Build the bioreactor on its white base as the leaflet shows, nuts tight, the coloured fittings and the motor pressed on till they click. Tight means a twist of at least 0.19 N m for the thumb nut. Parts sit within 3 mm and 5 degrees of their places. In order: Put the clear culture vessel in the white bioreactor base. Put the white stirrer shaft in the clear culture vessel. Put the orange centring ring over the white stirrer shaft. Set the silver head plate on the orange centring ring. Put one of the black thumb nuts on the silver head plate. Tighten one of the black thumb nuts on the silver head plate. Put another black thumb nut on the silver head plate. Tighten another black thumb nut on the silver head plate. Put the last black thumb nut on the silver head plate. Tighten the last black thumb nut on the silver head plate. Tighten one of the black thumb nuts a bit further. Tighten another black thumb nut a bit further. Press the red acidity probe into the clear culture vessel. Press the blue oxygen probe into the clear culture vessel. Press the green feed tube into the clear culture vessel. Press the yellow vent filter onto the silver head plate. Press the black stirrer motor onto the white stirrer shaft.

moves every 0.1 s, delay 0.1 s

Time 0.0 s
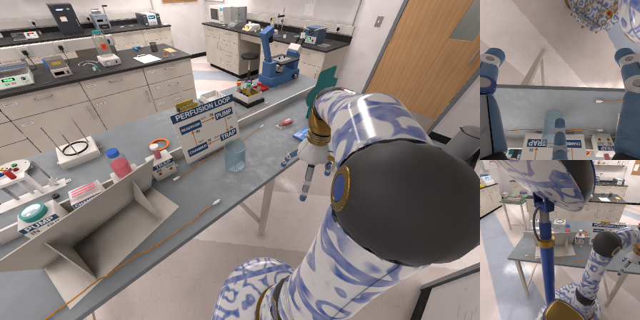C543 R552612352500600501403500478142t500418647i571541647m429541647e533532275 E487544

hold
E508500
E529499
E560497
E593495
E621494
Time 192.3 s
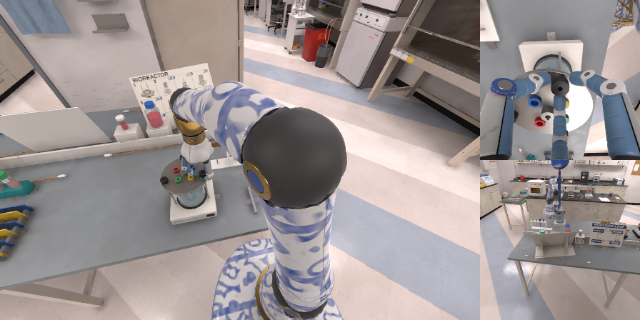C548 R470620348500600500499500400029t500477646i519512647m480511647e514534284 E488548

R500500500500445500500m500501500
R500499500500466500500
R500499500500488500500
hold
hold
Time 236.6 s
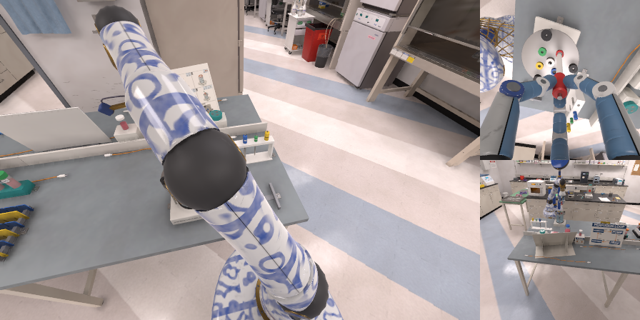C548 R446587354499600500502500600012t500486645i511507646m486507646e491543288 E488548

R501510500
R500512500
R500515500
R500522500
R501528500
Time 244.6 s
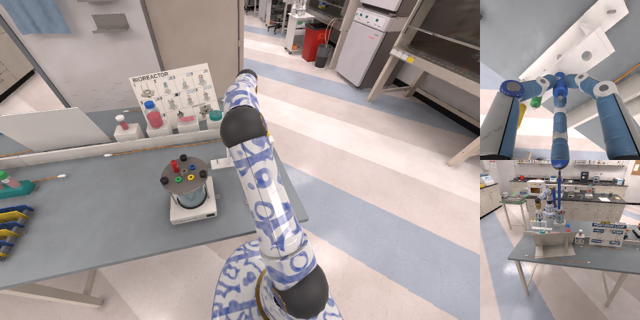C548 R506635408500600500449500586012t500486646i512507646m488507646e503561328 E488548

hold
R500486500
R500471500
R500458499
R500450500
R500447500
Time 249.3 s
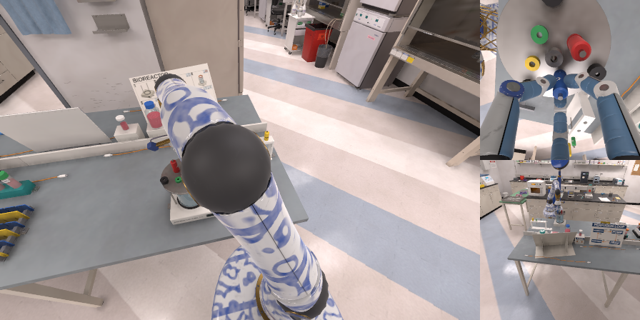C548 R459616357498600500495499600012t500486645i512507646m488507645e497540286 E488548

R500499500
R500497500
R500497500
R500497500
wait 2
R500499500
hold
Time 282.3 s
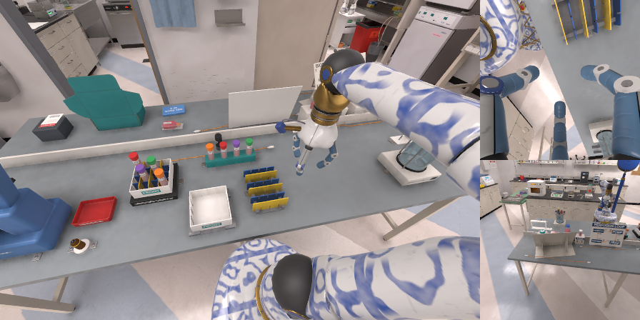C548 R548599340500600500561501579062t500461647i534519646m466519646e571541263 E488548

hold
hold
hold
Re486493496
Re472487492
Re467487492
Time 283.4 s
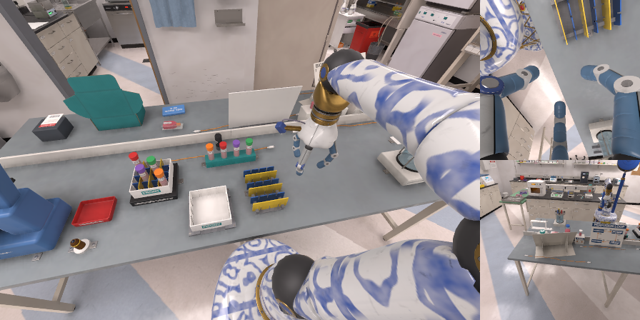C548 R548599340500600500561500579062t500461647i534519646m466519646e550533259 E488548

R497502504e480496504
R490505512501500500500e484496512
R482508522501499501500
R475512531502498501500
R470514536503498501500
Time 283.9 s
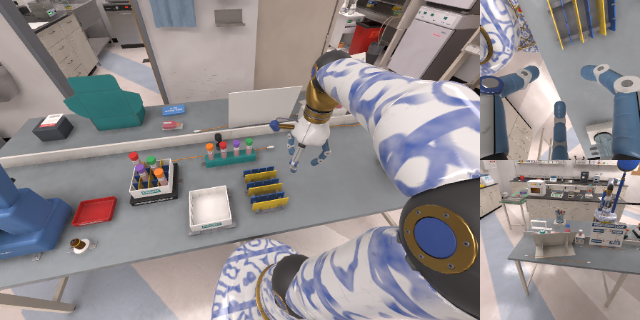C548 R540602349499600501560500580062t500461647i534519646m466519646e539531268 E488548

R468515538503499501500
R468515538503499501500
R468515538503498501500
R468515538504498501500
R468514538504498501500
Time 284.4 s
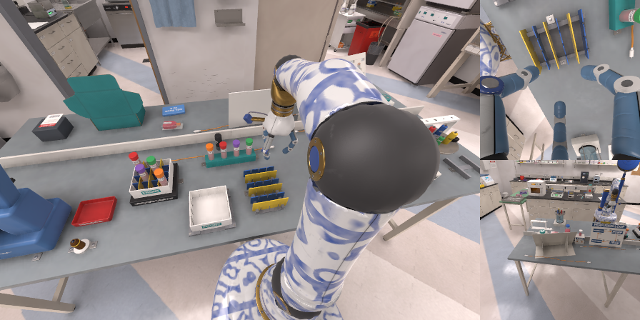C548 R525610368498600504558498582062t500461647i534519646m466519646e525533287 E488548

R468514538504498501500
R467515539504498501500
R468515539503498501500
R468514539503498501500
R468514539504498502500
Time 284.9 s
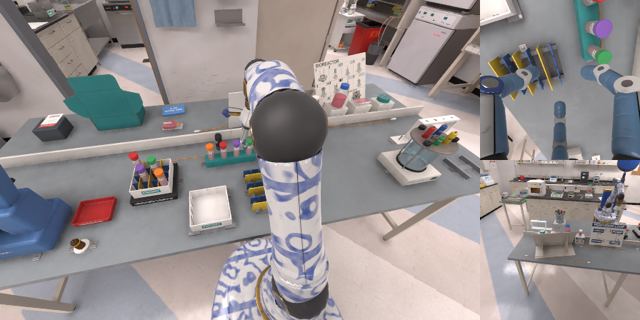C548 R506619391497600509554494584062t500461647i534519646m466519646e512541306 E488548

R467515538504498502500e479523529
R468515538504499501500
R468515538504499501500
R468514539504498501500
R468514539
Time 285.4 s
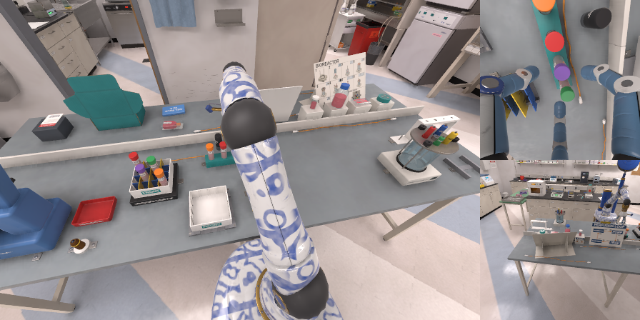C548 R490626409495599513552492585062t500461647i534519646m466519646e502556323 E488548

R468516539
R469518537
R474521531
R484523519
R492520509
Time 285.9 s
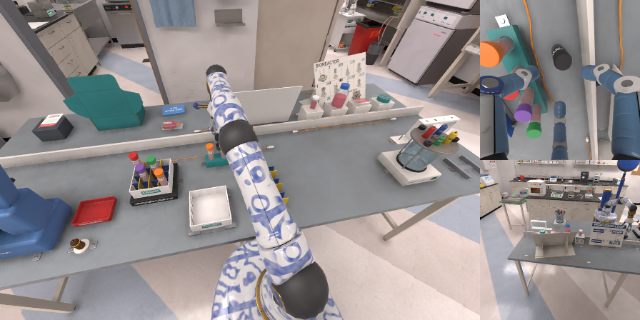C548 R475637428495599514552491585062t500461647i534519646m466519646e500583341 E488548

R497509503
hold
hold
hold
hold
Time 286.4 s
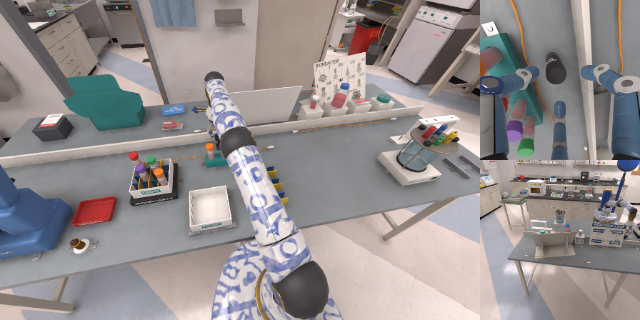C548 R474641429494599515552490585062t500461647i534519646m466519646e500585342 E488548

R500504500t500502500i499500500m501499500
R500511500499499499500t500503500i497498500m503498500
R500517500498499499500t500510498i488493497m512493497
R500521501498500499500t500502500i498499500m502499500
R500521500t500498501
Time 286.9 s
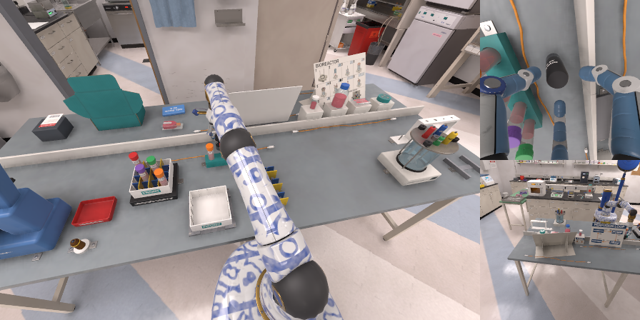C548 R474646429495599513551491586047t500468646i527516645m473515645e499589343 E488548

R500518500499500500500t500496501
R500509500
hold
hold
R500500500
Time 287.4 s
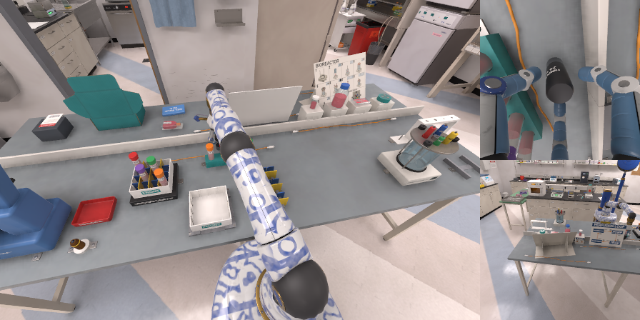C548 R474652429496599512551492586055t500464647i531518646m469517646e499590344 E488548

Rt500503500i498499500m502499500
Rt500509500i493496500m507496500
Rt500512500i490494500m510495500
Rt500513500i490494500m510495500
Rt500513500i490494500m510494500
Rt500499500i490494500m510494500
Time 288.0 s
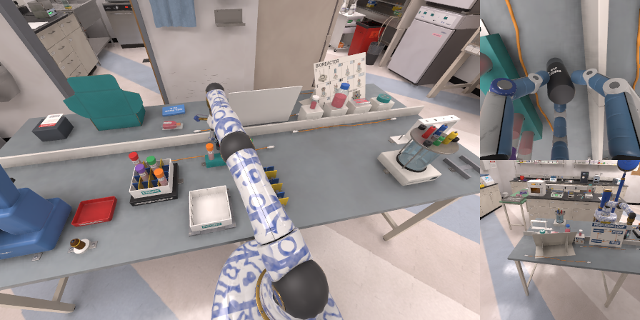C548 R474652429495599512551492586031t500478648i521512647m479513647e499590344 E488548

Rt500506497i493496497m506496497
Rt500516491i482490489m517490489
Rt500527486i473487481m527486481
Rt500527486i471485480m529484480
Rt500525487i472484481
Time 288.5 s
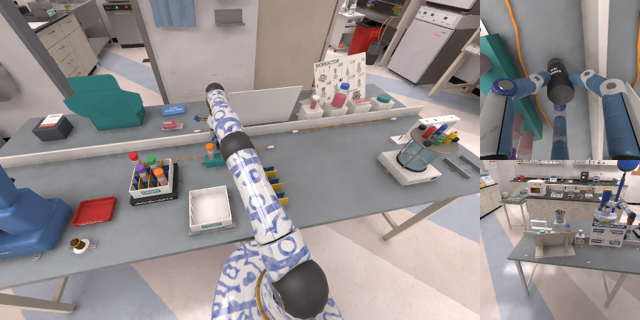C548 R474652429496599512551492586028t500478646i519511646m480512646e499590344 E488548

hold
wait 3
R500498499
hold
hold
hold
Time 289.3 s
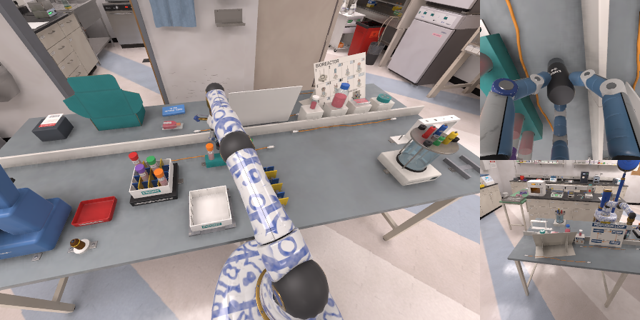C548 R474652429496599512551492586028t500478646i519511646m480512646e499590343 E488548

R500485500501500500500
R500471500502500501500
R500458499503500501500
R501450499504500502500
R502446497505500502500
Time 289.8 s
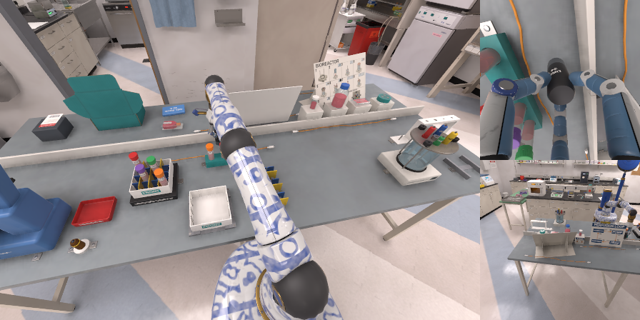C548 R474639429494599515551490585028t500478646i519511646m480512646e500583341 E488548

R505447494504501501500
R512454485499503499500i473484481m528482480
R521462476494505498500
R528472467493507498500
R531480462495508498500
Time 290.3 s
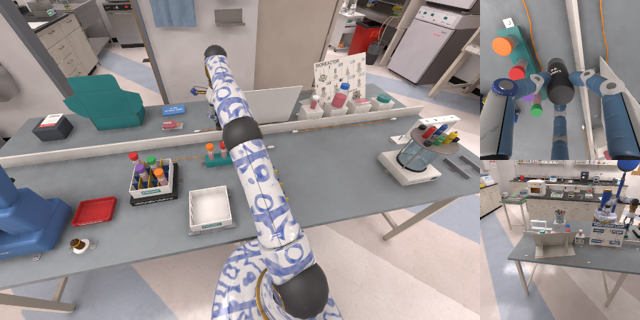C548 R480614421495599515556490583028t500478646i519511646m480511646e503566333 E488548

R532483459497508499500e503453457
R533484459498507499500
R534484459498508499500
R534484459498508499500
R533485460499508499500
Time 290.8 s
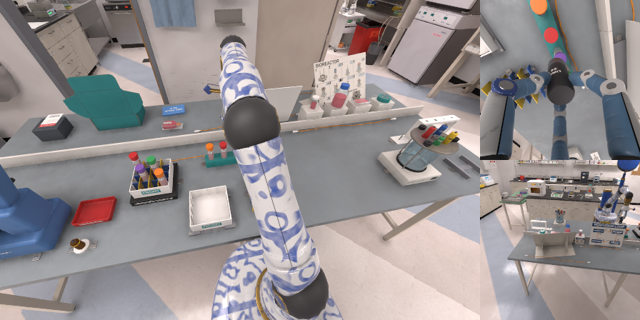C548 R498606400498599512567492574028t500478646i519511646m480511646e508544309 E488548

R533485460499508499500
R532484460498507500500
R533484460498507500500
R533485460499508499500
R533485460499508499500
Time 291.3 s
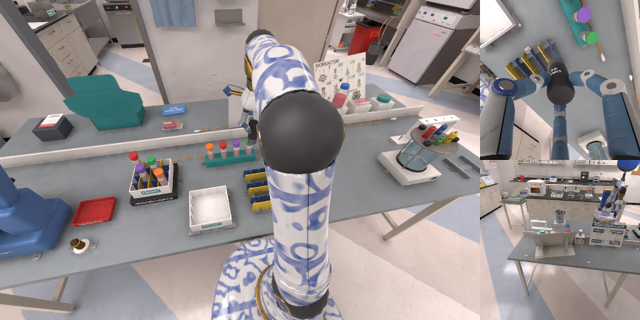C548 R518597376500599512577493563028t500478646i519511646m480511646e522533288 E488548

R532484460498508499500
R532484461498508499500
R532485461499508499500
R533485460499507499500
R533485460499507499500
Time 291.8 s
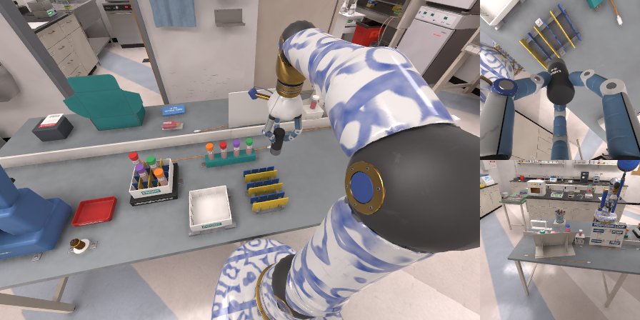C548 R533590357502599511585492552028t500478646i519511646m480511646e541531267 E488548

R532485462498508499500e528507467
R526487468498507499500
R520490477499505499500
R510495487i474484482m528481480
R503498496
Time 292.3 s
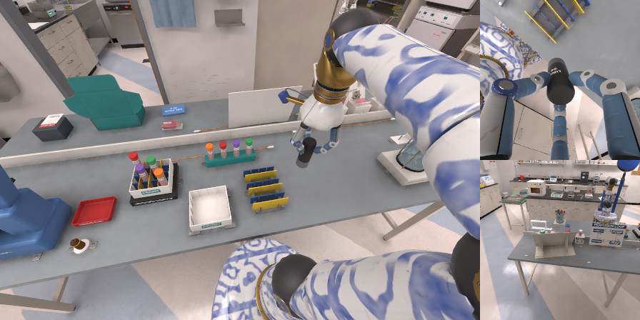C548 R547583341504599511590492542028t500478646i519511646m480511646e551535254 E488548

hold
R500500501499500500500
hold
R500499500
B500498500
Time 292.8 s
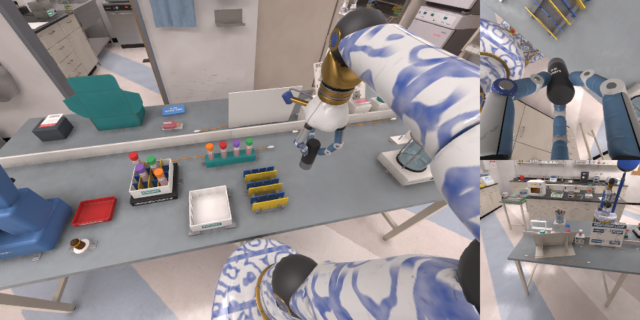C548 R548583340504599509590492543028t500478646i519510646m480511646e551534254 E488548

B500494500
B499489500
B499484499
B499479499
B499475499
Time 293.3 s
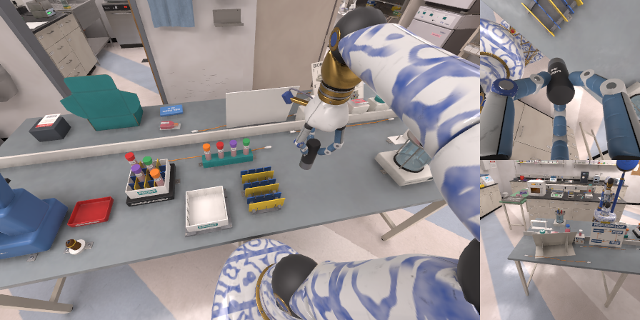C548 R548583340504599509590492542028t500478646i519510646m480511646e552534255 E488548

B498471499
B498467499
B498463499
B498459499
B497456499
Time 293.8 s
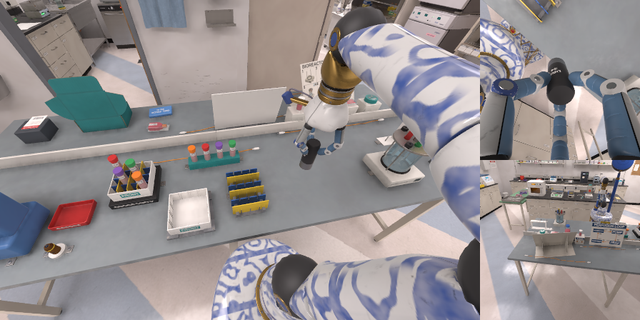C548 R548583340504599509590492542028t500478646i519510646m480511646e553534255 E488548

B497454499
R500499499 B497451499
B497449499
B497447498
B497446498
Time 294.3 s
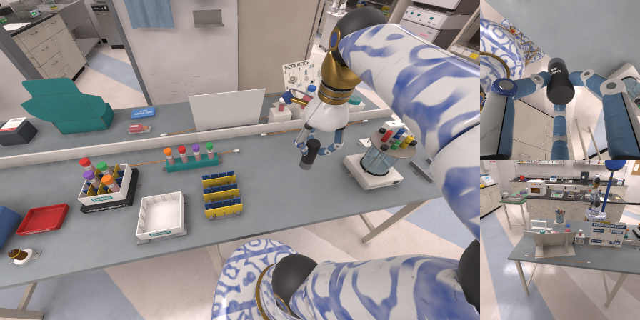C548 R548583340504599509590492542028t500478646i519510646m480511646e554534255 E488548

B497445499
B497444499
B496444498
B496445498
B497445499
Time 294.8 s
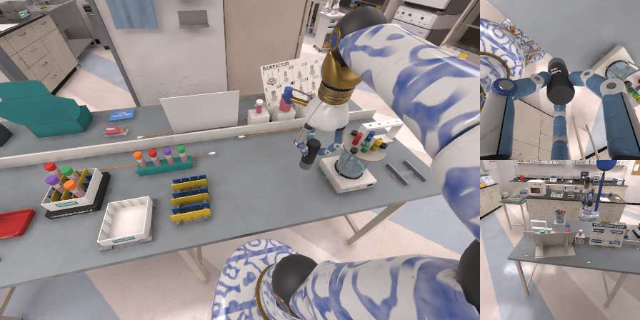C548 R548583340504599509590492542028t500478646i519510646m480511646e554534255 E488548

B497446499
B497448498
B497450498
Rt499524487i474483483m527480480 B497453499
B497455499
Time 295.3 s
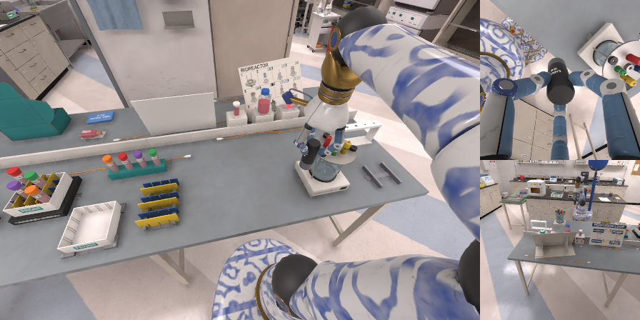C548 R548583340504599509590492542028t500478646i519510646m480511646e551534254 E488548

B498457499
B498461499
B498465499
B498469499
B498473499
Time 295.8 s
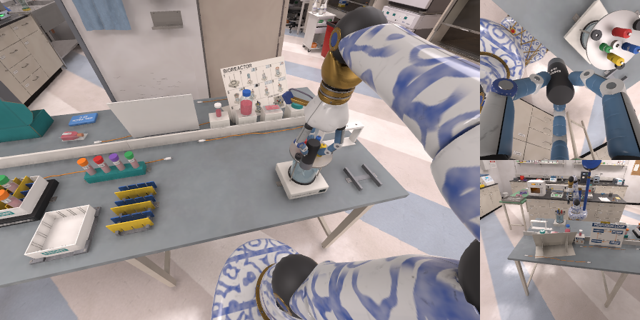C548 R548583340504599509590492542028t500478646i519510646m480511646e551534254 E488548

B499477499
B499481500
B499486500
B499491500
hold
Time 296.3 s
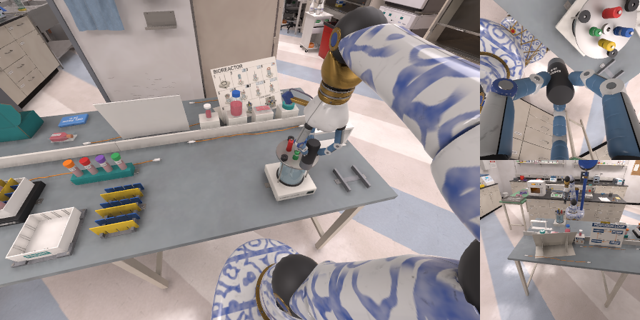C548 R548583340504599509590493542028t500478646i519510646m480511646e551534254 E488548

hold
hold
hold
R502500514
R504502529
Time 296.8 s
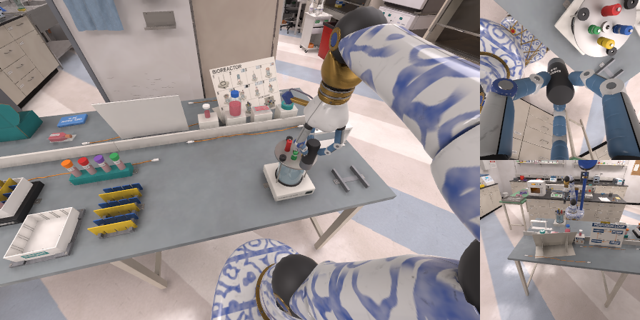C548 R548583341504599509590492543028t500478646i519510646m480510646e549534257 E488548

R505504543
R507504550
R508504554501499500500
R508504553
R507505541t499525487i475483483m528482480
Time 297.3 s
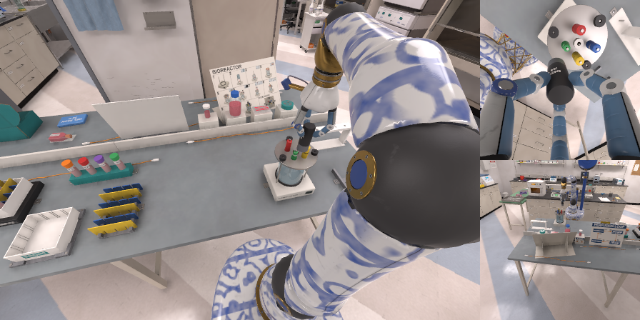C548 R551585365503600508590493543028t500478646i519510646m480510646e529532285 E488548

R505507527
R503504513
hold
hold
R501499500
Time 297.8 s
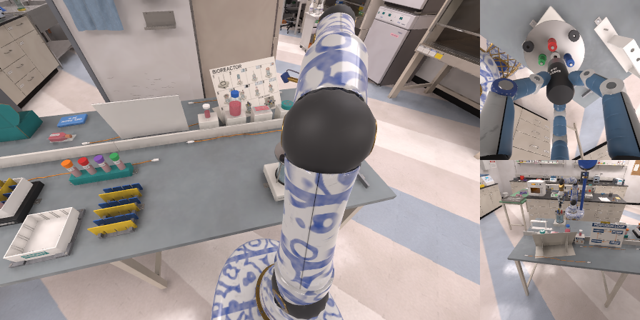C548 R553588376504600509590493544028t500478646i519510646m480511646e525534293 E488548

hold
R500499500
R500500499
R501506500
R502513501499500501500
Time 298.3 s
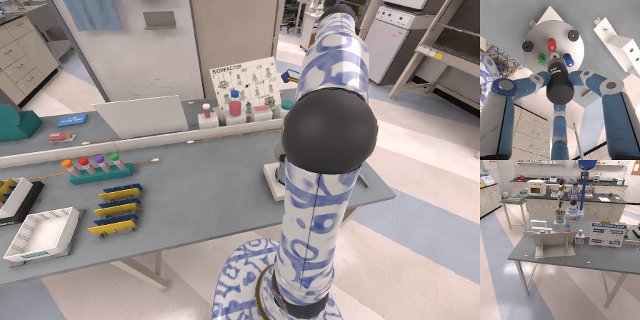C548 R553588376504599509590493543028t500478646i519510646m480511646e525534293 E488548

R502518501
R501521500500500501500
R500522499
R500519500t499525487i475484484m527481480
R499511500
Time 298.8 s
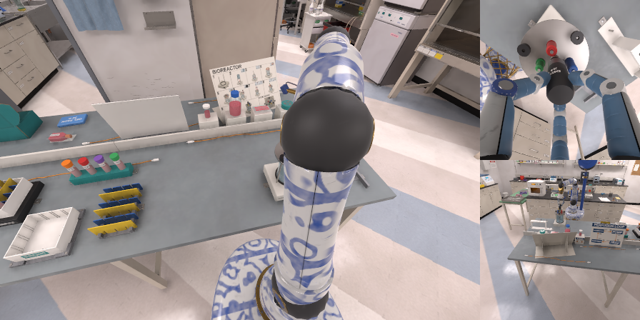C548 R553599376502600509590494544028t500478646i519510646m480511646e524535294 E488548

hold
hold
hold
hold
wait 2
R500501499
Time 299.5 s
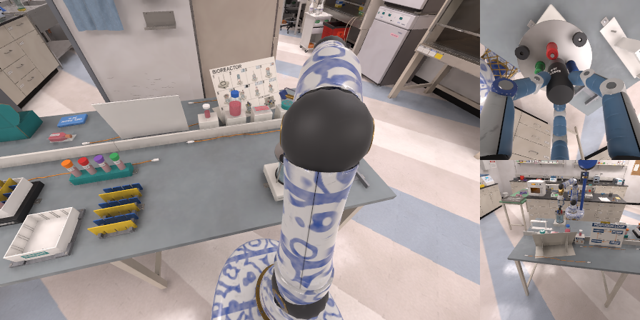C548 R553601376502600509590494544028t500478646i519510646m480511646e524534294 E488548

R500503499
R500504499
R500504500
R500504500
R500504500
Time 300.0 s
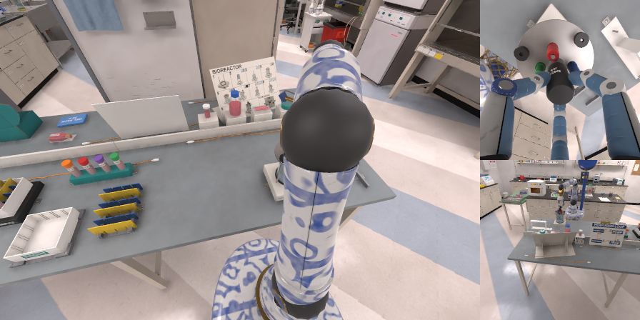C548 R553604376502600509590494544028t500478646i519510646m480511646e524534294 E488548

R500504500
R500504500
R500504500
R500504500
hold
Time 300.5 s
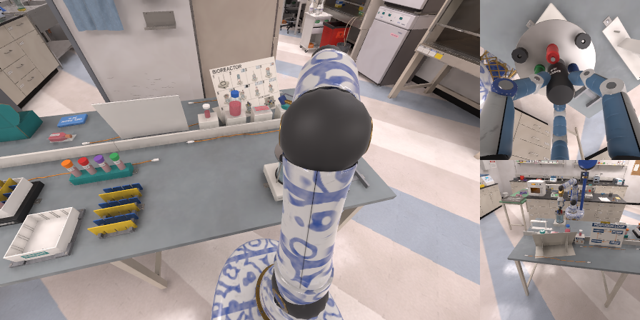C548 R553606376502600509590494544028t500478646i519510646m481511646e524535295 E488548

hold
R500506500
R500509500
R500509500t499525487i475485485m526480481
Ri472485482m528484482
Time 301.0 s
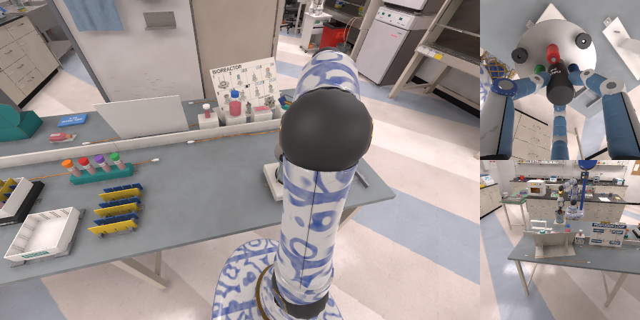C548 R553606376502600510590494543028t500478646i519510645m481511645e524535295 E488548

R500504501
R500501501
R500498500
R500495500
hold
hold
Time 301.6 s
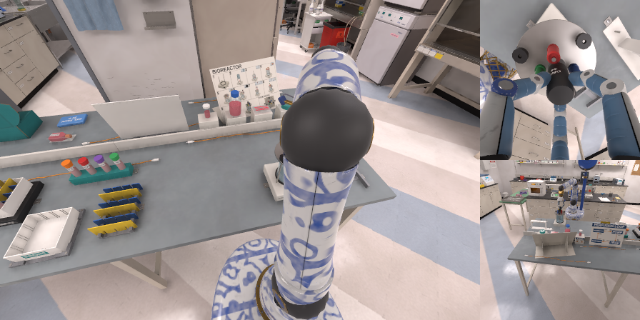C548 R553606376502600509590494544028t500478646i519510646m480511646e524535294 E488548

hold
R500499499
hold
hold
hold
R500499500
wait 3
R500498500t500518492i480489489m521488488
R501496500500499500500t500505498i494496497m507496497
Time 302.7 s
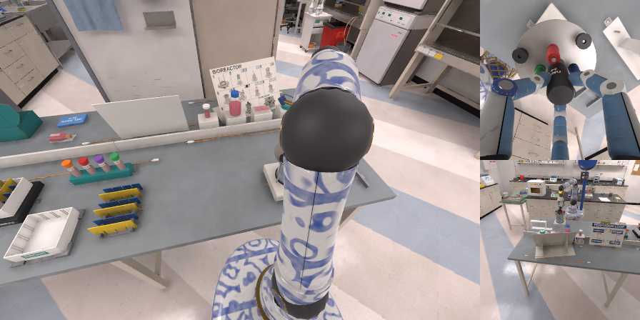C548 R553606376502600509590494544028t500478646i519510646m480512646e524535294 E488548

R501496500500498500500t500499500i501500500m499500500
R500495500t500499500i501501500m499501500
R500487500500500500500t500499500i501501500m499501500
R500478499500502500500t500499499i501501499m499501499
R499469494t500494499i505503500m495503500
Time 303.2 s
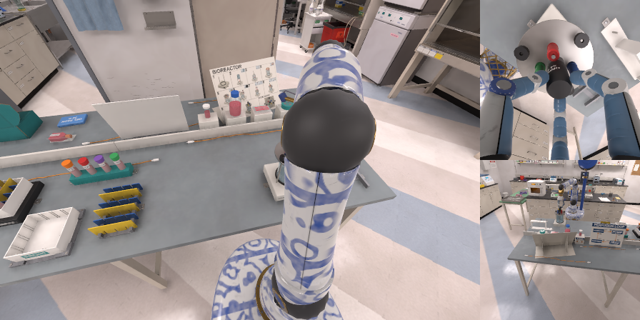C548 R553600376502600509590494544034t500475647i521512646m478513646e525534293 E488548

R498465486498500500500t500488499i510506500m490506500
R496474473497500501500t500486500i513508501m488507501
R494486462496500501500
R493492456495500501500
R493494457495500501500
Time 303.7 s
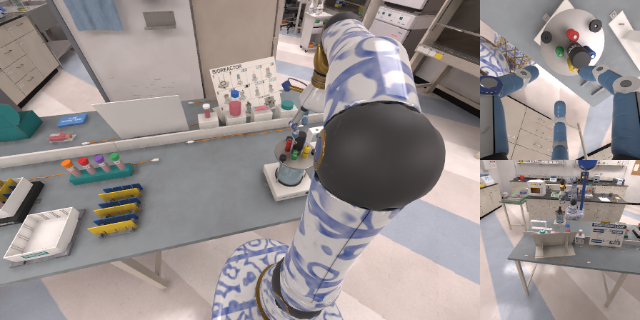C548 R551588360501600505590497544063t500460646i534520647m466520647e534531278 E488548

R494496465495500501500
R496497474
R498499486
hold
hold
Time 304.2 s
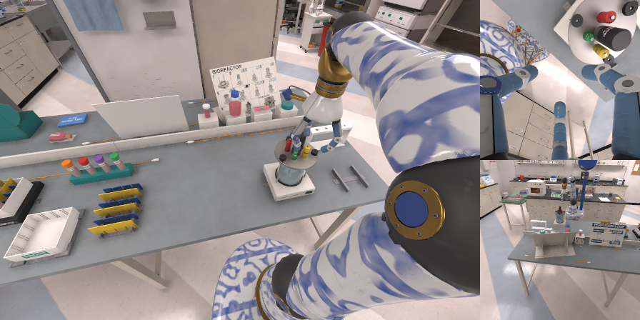C548 R549587348500600501590499544065t500459646i535520647m465520647e542531267 E488548

hold
R500500500499500500500
hold
hold
hold
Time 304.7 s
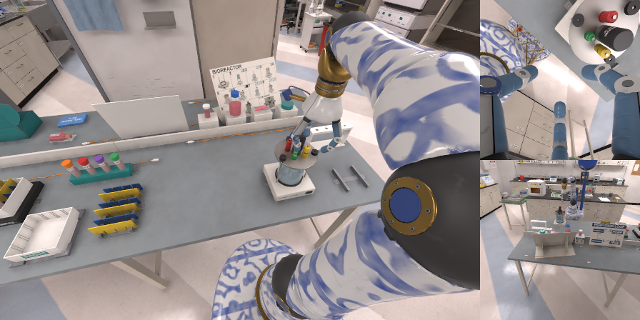C548 R549587348500600500590500544065t500459646i535520647m465520647e541531268 E488548

hold
hold
hold
hold
hold
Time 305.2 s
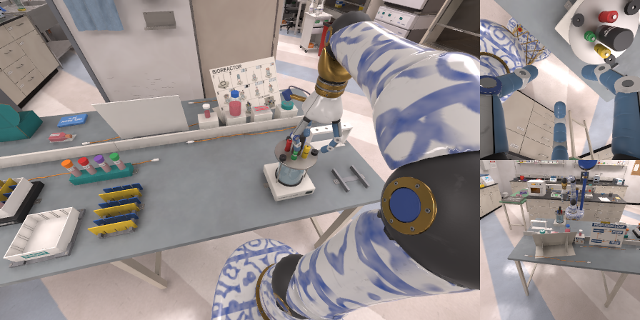C548 R549587348500600500590500544065t500459646i535520647m465520647e541531268 E488548

hold
